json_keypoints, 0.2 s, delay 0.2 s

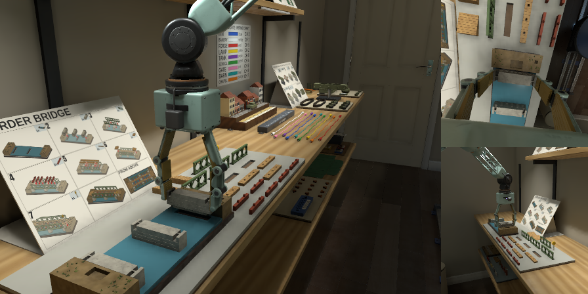R 882 370 87, 0 0 -100, -100 1 0, 115. Camera 490 1019 430, 42 -86 -29, -90 -44 0
{"arm": {"points": [882.5, 369.8, 207.3, 950.1, 369.0, 87.2, 814.9, 370.7, 87.3]}}

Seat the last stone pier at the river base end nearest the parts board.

{"arm": {"points": [883.6, 365.6, 202.8, 947.5, 364.4, 82.3, 817.9, 365.9, 83.3]}}
